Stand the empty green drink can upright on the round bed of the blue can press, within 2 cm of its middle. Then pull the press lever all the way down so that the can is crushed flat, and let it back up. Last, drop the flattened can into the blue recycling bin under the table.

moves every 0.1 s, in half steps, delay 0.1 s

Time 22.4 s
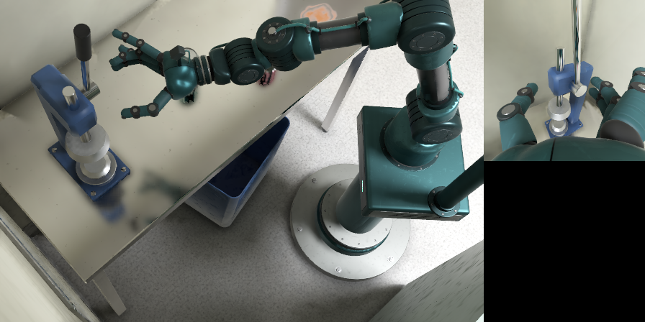C567 R463785401403511480479493597090t500444644i535602629m512553647r488552647l465603629

R498630480504520486500
R497628479504520486500
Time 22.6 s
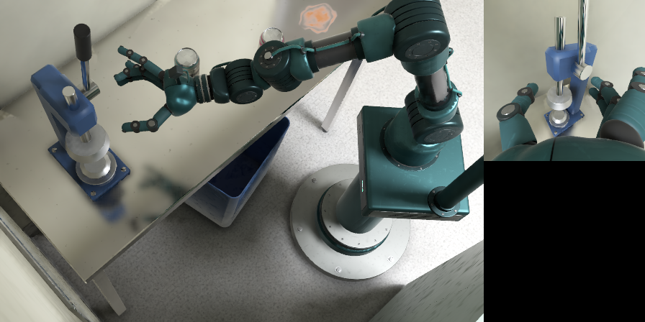C567 R463798399402516486485493599090t500444644i535602629m512553647r488552647l465603629

R496628480505518488500
R494630478505518488500
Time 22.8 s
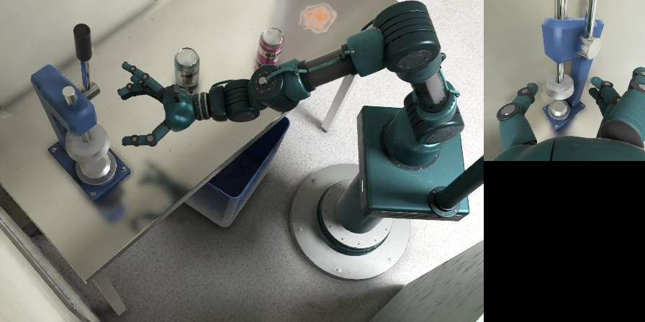C567 R463811397402520493491492599090t500444644i535602629m512553647r488552647l465603629

R496630480505518490500
R494628478505516490500
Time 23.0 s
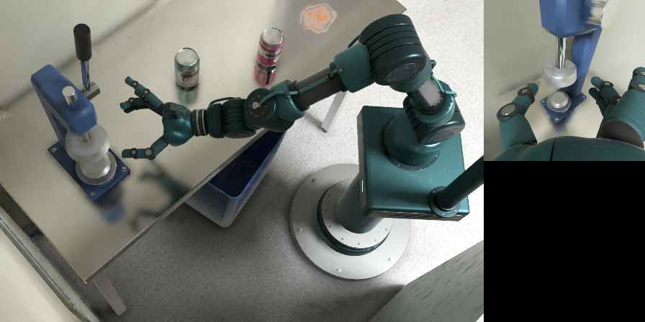C567 R462825395403524499497491600090t500444644i535602629m512553647r488552647l465603629

R495622483506516492500
R497608484505514493500
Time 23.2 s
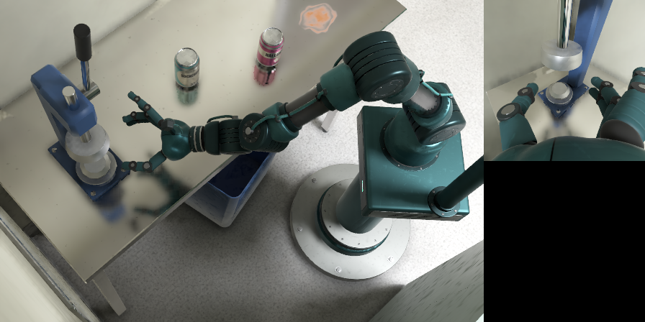C567 R462838394404527505502489599090t500444644i535602629m512553647r488552647l465603629

R498584486502510496500
R498556491500508497500
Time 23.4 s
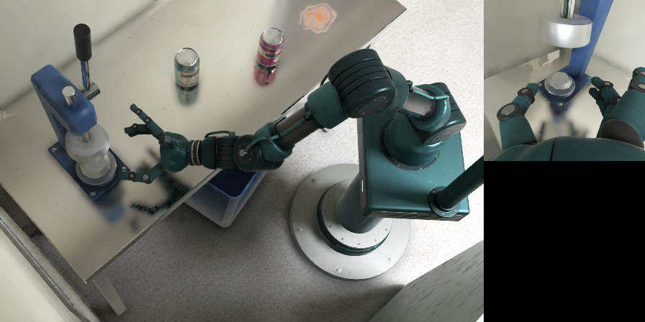C567 R462848392405529510506487599090t500444644i535602629m512553647r488552647l465603629

R499528496502504499500
R500512497
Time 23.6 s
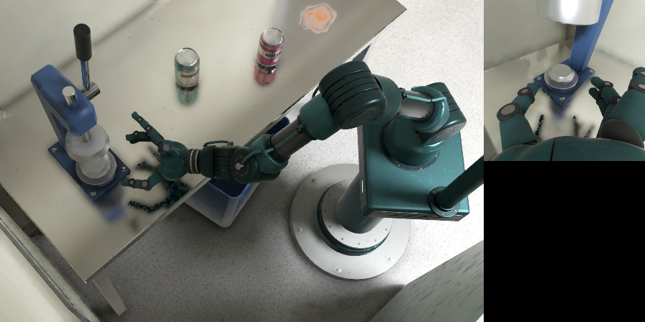C567 R461853391405530512508487599090t500444644i535602629m512553647r488552647l465603629

hold
hold
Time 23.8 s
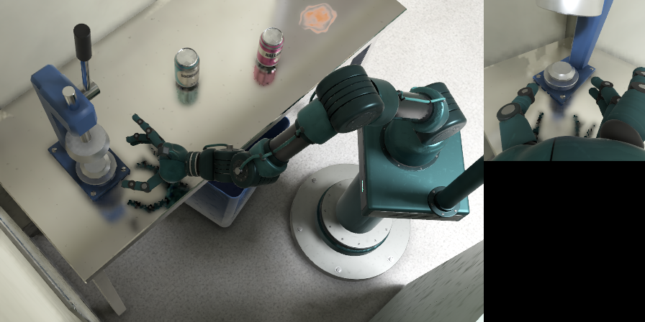C567 R462854391405530512508487599090t500444644i535602629m512553647r488552647l465603629

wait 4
R490504501
R479510503
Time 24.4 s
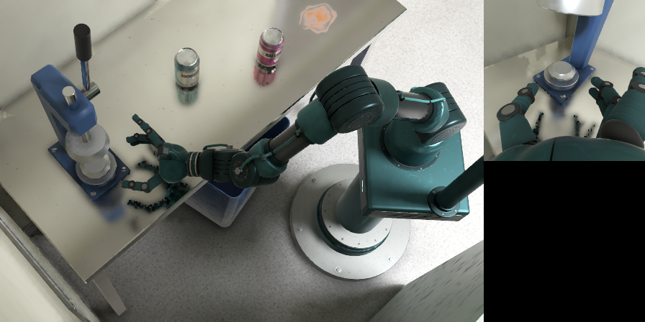C567 R461854391405530512508487599090t500444644i535602629m512553647r488552647l465603629

R459520504
R444526506
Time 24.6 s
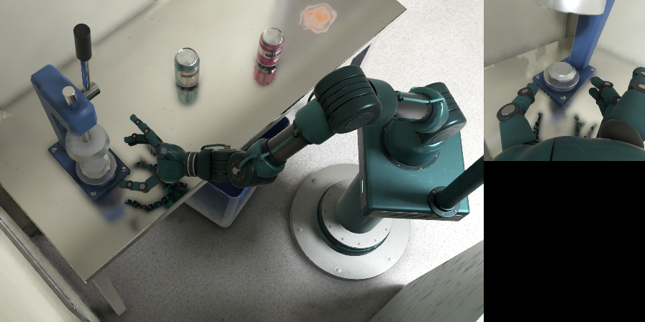C567 R459855391405530512508487599090t500444644i535602629m512553647r488552647l465603629

R434528507
R436524506
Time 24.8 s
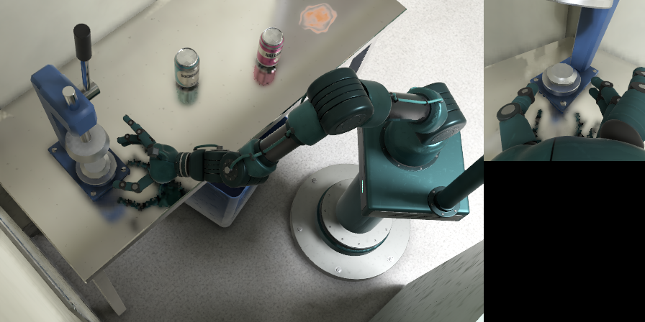C567 R452858392405530512508487599090t500444644i535602629m512553647r488552647l465603629

R443516505
R453512507t500502500m500499500r500499500
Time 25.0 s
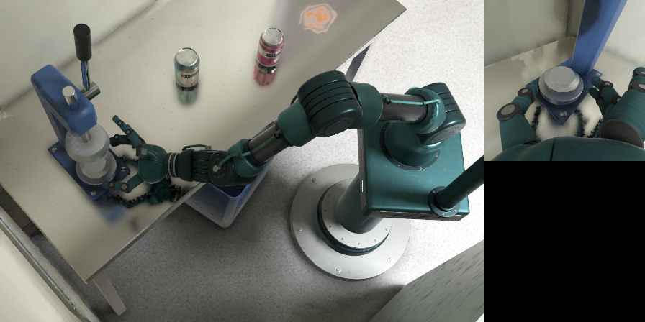C567 R446860393405530512508487599090t500444644i535602629m512553647r488552647l465603629

R466506503t500506500m500495500r500495500
R480504502t500509500m500492500r500492500
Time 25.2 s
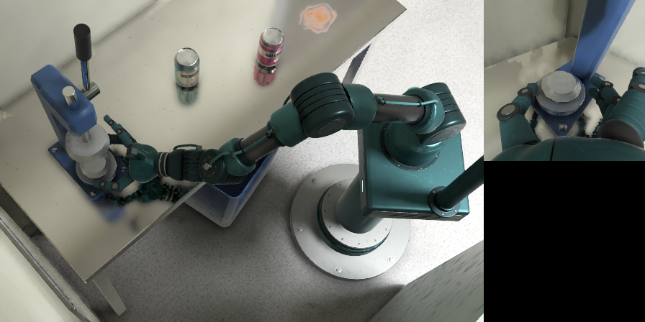C567 R441861393405530512508487599089t500445644i535602629m512552647r488552647l465603629

R490500501t500511500m500489500r500489500
Rt500509500m500495500r500495500
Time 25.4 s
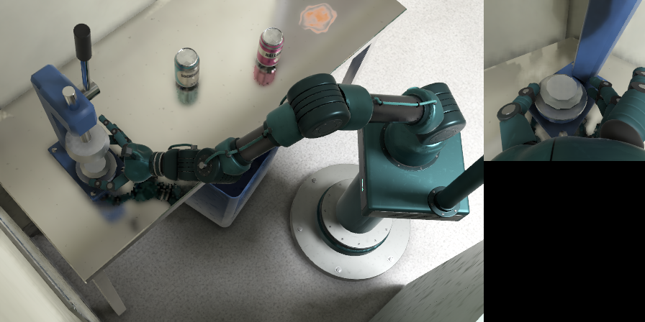C567 R440861394405530512508487599079t500449644i535602629m512547647r488547647l465603629

Rt500507500m500495500r500495500
Rt500496500m500499500r500499500l500499501
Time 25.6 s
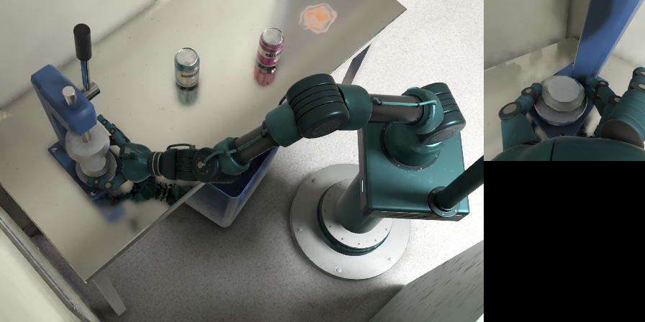C567 R439861394405530512508487599071t500454644i535602629m512543647r488543647l465603629

Rt500500501i500497503m500495499r500494499l500497503
Rt500506500i500494505m500492499r500491499l500494505
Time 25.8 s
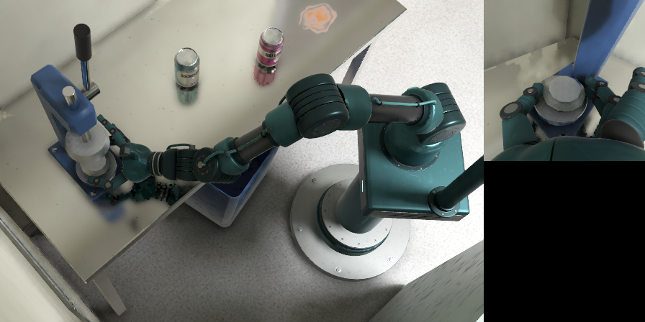C567 R440861394405530512508487599071t500453645i535602629m512542647r488543647l465603629

Rt500512499m500488499r500487499l500494505
Rt500514499i500494505m500489499r500488499l500494505
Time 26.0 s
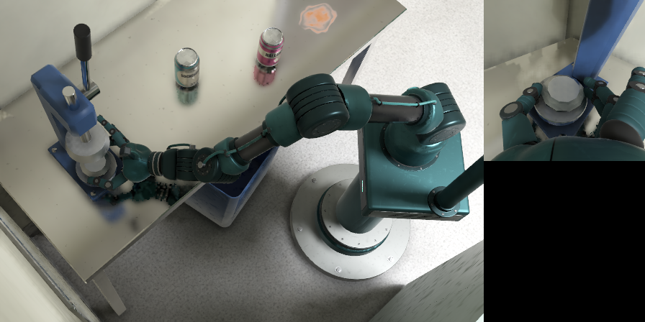C567 R440861394405530512508487599067t500453645i535599632m512537646r488540646l465599632

Rt500514499i500494505m500492500r500486499l500494505
Ri500493505m500494499r500484498l500494505
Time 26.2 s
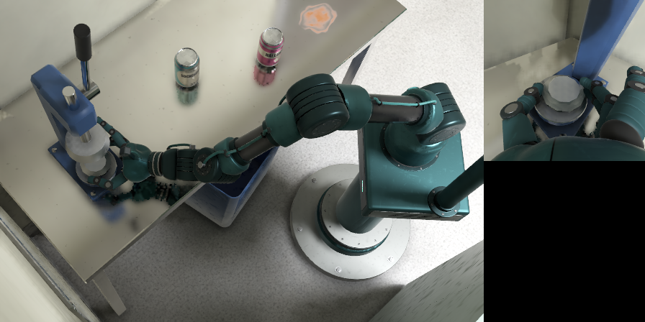C567 R440861394405530512508487599062t500455645i535596635m512530645r488541646l465596634

Rt500513499i500493505r500482498l500493505
Rt500512499i500493504r500484499
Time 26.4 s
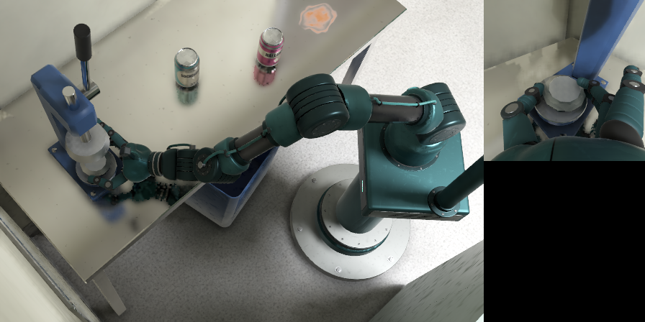C567 R440861394405530512508487599060t500456645i535592638m512527645r488541647l465593637

Rt500511499i500493504m500500501
R503498500t500510499m500501501r500485499l500498501
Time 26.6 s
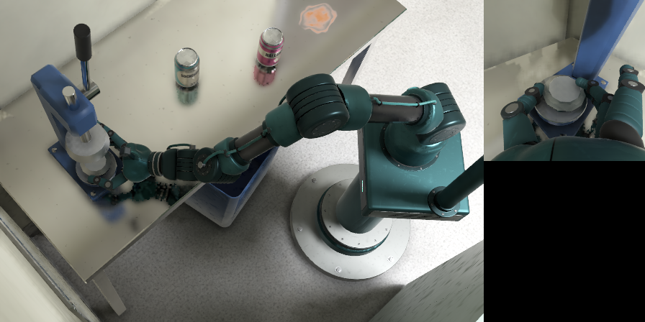C567 R440861394405530512508487599059t500456645i535588640m512526645r488541647l465589640

R506496500t500509499i500494503r500485498l500498501
R516490500t500508499m500502500r500486498l500497501
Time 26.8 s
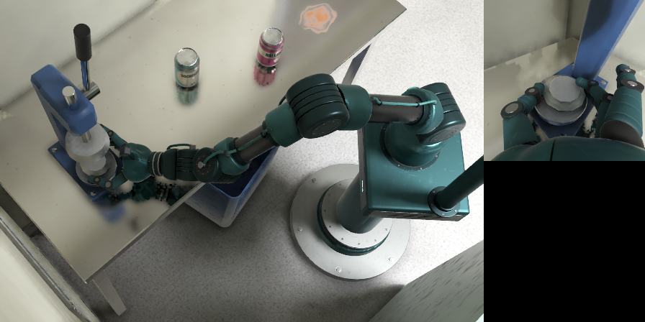C567 R440861394405530512508487599060t500456645i535584642m512527646r488542647l465588641

R531486496t500507499i500496502l500497502
R552478492500502500500i500496502l500496502
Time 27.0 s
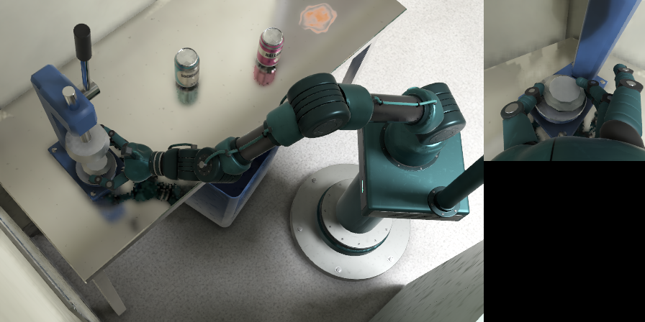C567 R442860393405530512508487599060t500456644i535581644m512528646r488541647l465586641

R574476488500504497500l500496502
R592472478499508493500t500509499r500486498l500498501
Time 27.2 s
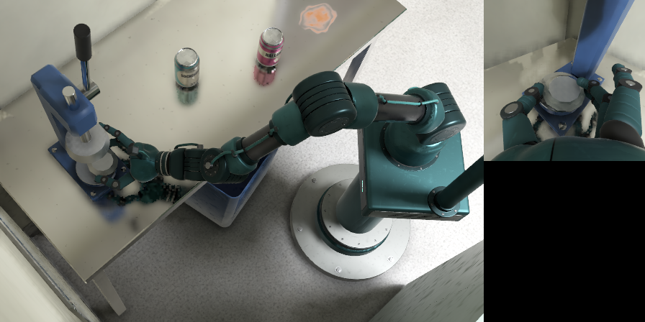C567 R448858392405530512509487599061t500455644i535579645m512529646r488541647l465584643

R607472470501512489500m500499500l500497501
R615474461499514487500
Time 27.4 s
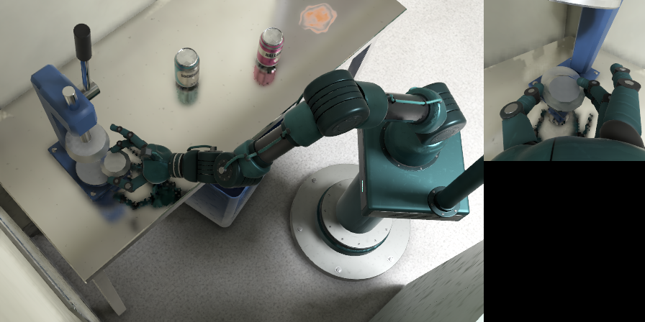C567 R458855390407533515511487599061t500455644i535578645m512529646r488541647l465582643

R620476458499516487500
R623482456499518487500l500497501
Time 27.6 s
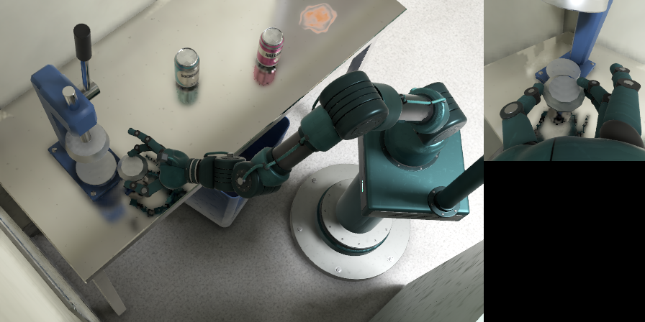C567 R469853386409537519515487598060t500455644i535578645m512528646r488541647l465580644

R623492456499520487500
R623506458499520487500
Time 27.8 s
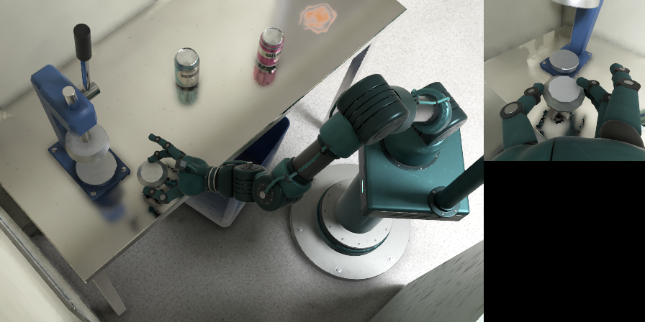C567 R482851382412541524520486597060t500456644i535578645m512528646r488541647l465579645

R623522464498520489500
R618540471498520489500
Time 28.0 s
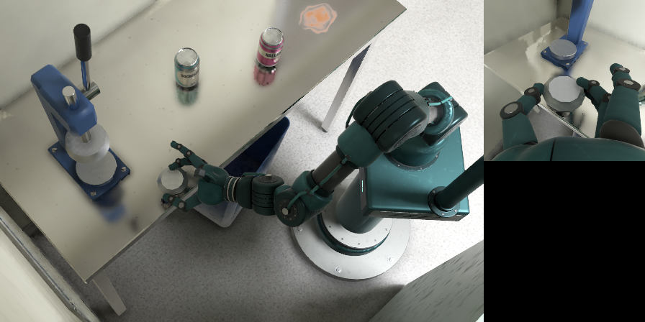C567 R494852378415544530526486596060t500456644i535578645m512528646r488541647l465578645

R609560482499520487500
R597580492501522486500t500508500m500501500r500487499
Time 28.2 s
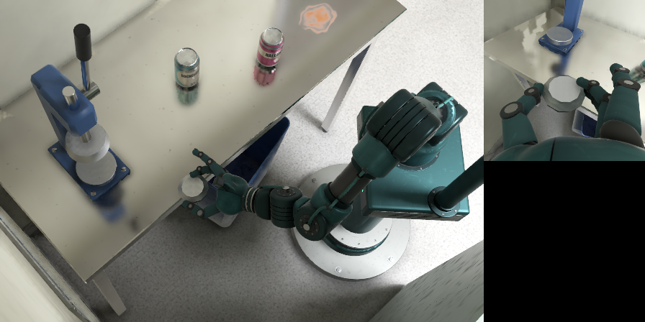C567 R505856375419547534532486594060t500456644i535578645m512528646r488541647l465578645

R585594503501524486500
R573608513501524486500
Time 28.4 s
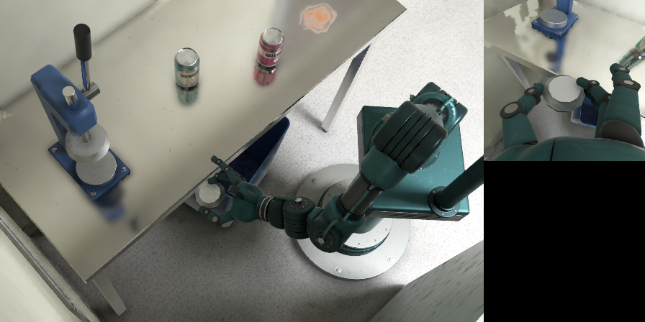C567 R515865374424551540538484591061t500455644i535578645m512528646r488541647l465578645

R559612525502522485500t500509500r500486499
R547616536504520486500
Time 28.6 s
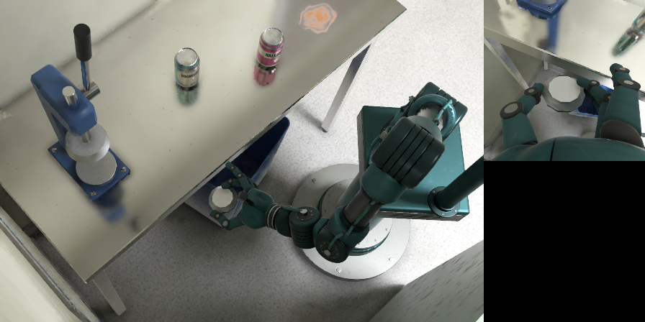C567 R522876376430554546544482588061t500455644i535578645m512529646r488541647l465578645

R538618544504520486500r500486498
R528614553505518485500t500510499m500499500
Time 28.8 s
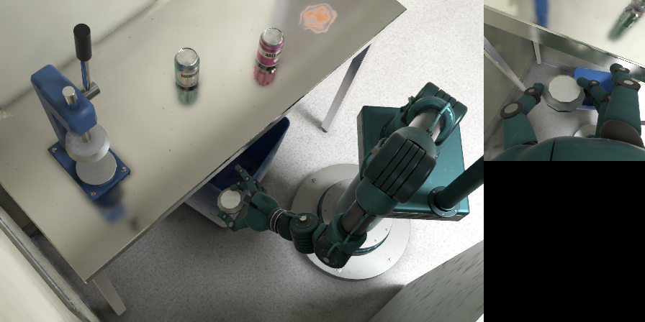C567 R527888380436557551549479585061t500455644i535578645m512529646r488541647l465578645

R519610564505514485500r500485498
R511608573505512485500
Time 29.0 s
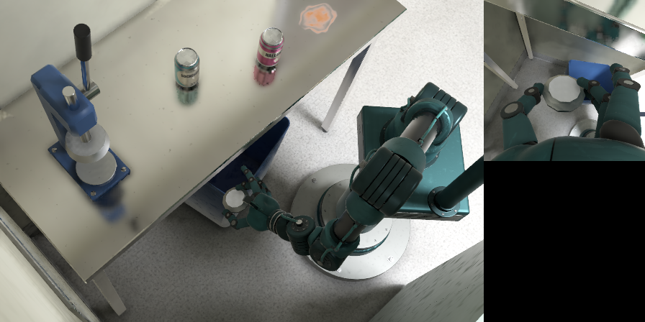C567 R530899386442559556553475581061t500455644i535578645m512528646r488541647l465578645

R505604578504510483500
R499598584504506483500r500486498
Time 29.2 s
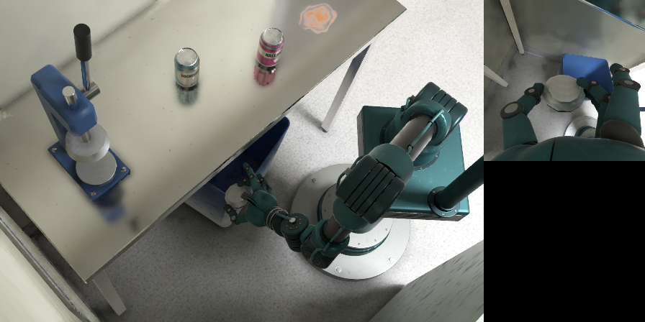C567 R531910393447561560555471578060t500456644i535578645m512528646r488541647l465578645

R493594589503504482500
R491592593503502482500
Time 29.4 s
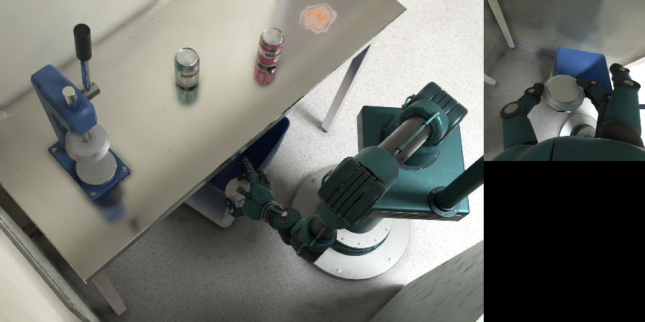C567 R531920402452563561554466577060t500456644i535578645m512528646r488541647l465578645

R488590596501502483500t500508500m500501500r500487499
R489588597500502484500
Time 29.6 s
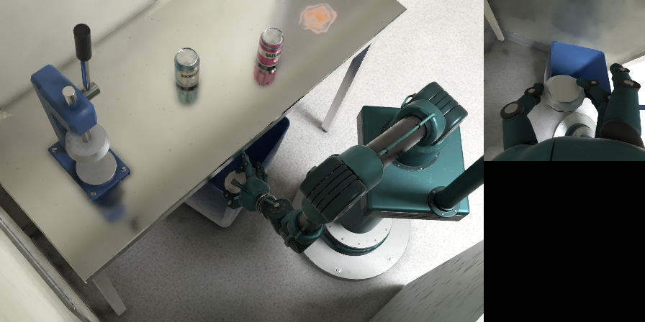C567 R530929412457565562553462576060t500456644i535578645m512528646r488541647l465578645

R488584598498500486500
R488584601497500487500r500486498
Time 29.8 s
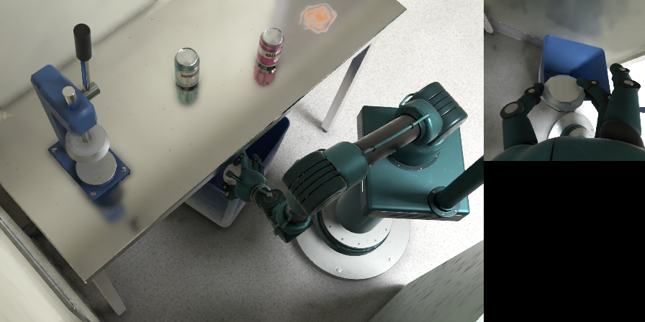C567 R529938421461568563551460576061t500456644i535578645m512528646r488541647l465578645

R488584601495500488500
R490578594495500491500t500510499m500499500r500485498
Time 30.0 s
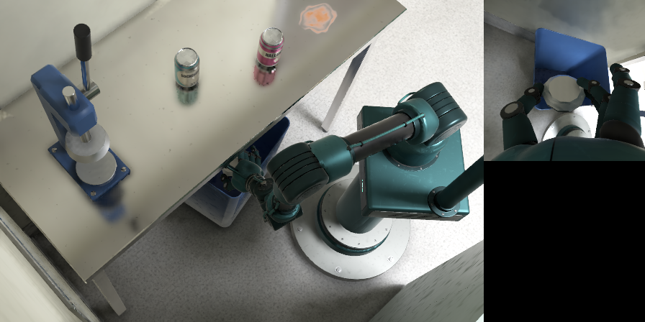C567 R528947432464570562549458576061t500455644i535578645m512529646r488541647l465578645

R493568583496500493500
R494554566
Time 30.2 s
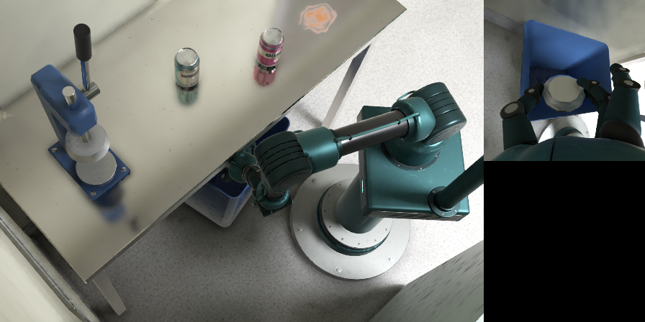C567 R527955441466572560548458577061t500455644i535578645m512528646r488541647l465578645

R496536544497500497500
R497520524t500505500r500493500
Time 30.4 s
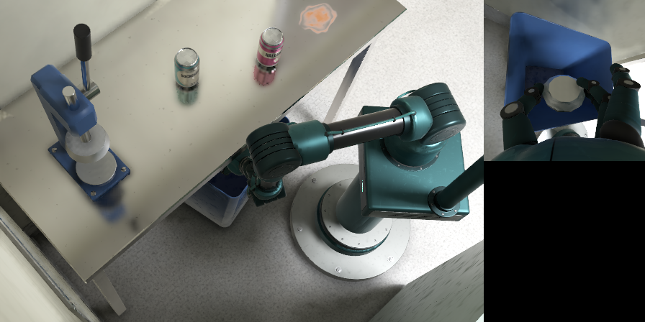C567 R527960447467573560548458577060t500456644i535578645m512528646r488541647l465578645

Rt500499500r500499500
Rm500501500r500501500
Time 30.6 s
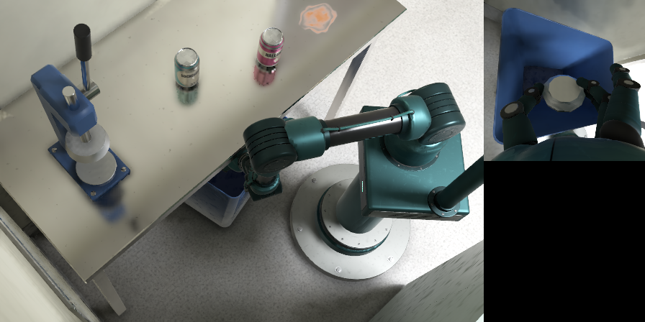C567 R527961449468574560547458577061t500456644i535578645m512528646r488542647l465578645

Rt500499500m500502500
R500500500t500499500
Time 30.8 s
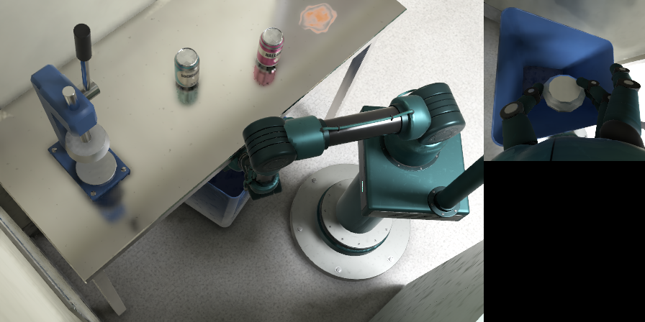C567 R526961449468574559547458577063t500454644i535578645m512528646r488543647l465578645

Rt500498500m500502500r500501500
Rt500495500i500502499m500506500r500505500l500502499
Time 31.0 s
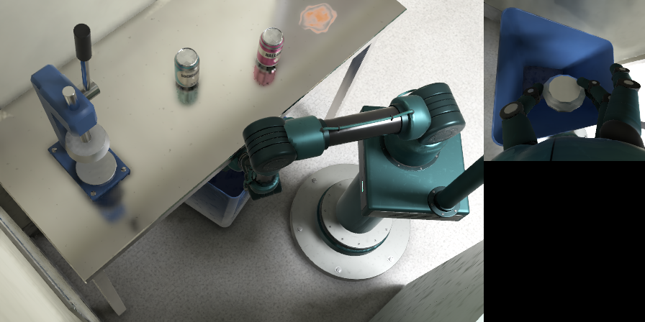C567 R526961449468574559547458577064t500454644i535578645m512529646r488543647l465578645

Rt500490500i500513493m500513501r500509500l500512494
Rt500489500i500515491m500519501r500510500l500517491
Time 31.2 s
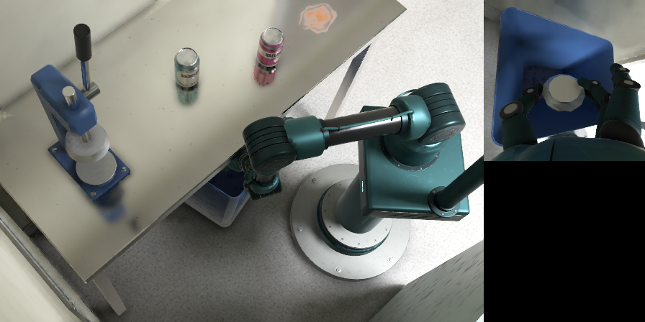C567 R526961449468574559547458577068t500452644i535579645m512532646r488545647l465579644

Rt500490500i500515491m500519501r500509500l500516490
Rt500494500i500513491m500513500r500504500l500512491
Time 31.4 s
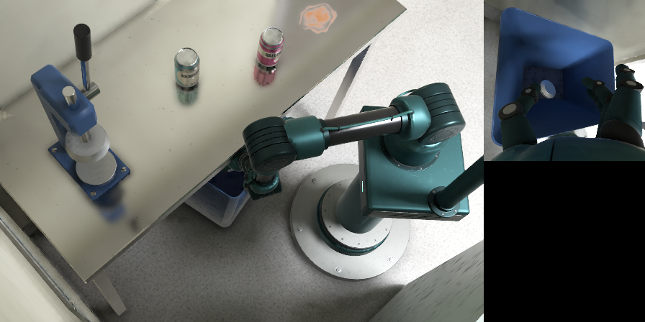C567 R526961449468574559547458577083t500446645i535590639m512544647r488552647l465591638

Rt500498500i500510492l500505496
hold
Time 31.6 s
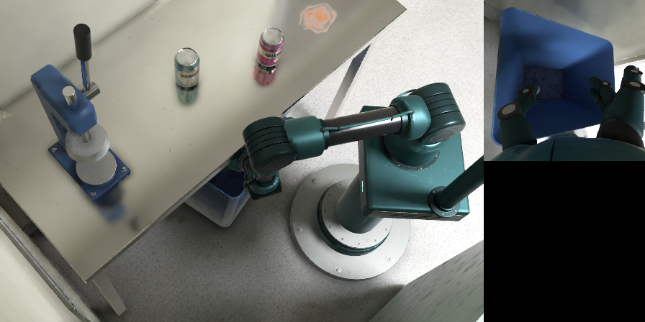C567 R526961449468574559547458577092t500443645i535598633m512552647r488555647l465595636

Rt500501500i500504497
Rm500501500l500504496
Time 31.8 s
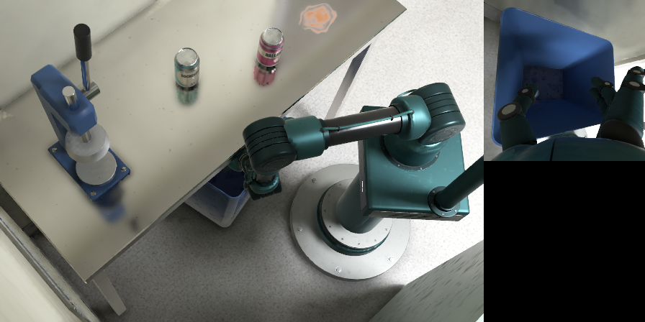C567 R526961449468574559547458577092t500444645i535599632m512553647r488555647l465598634

Rl500504496
hold
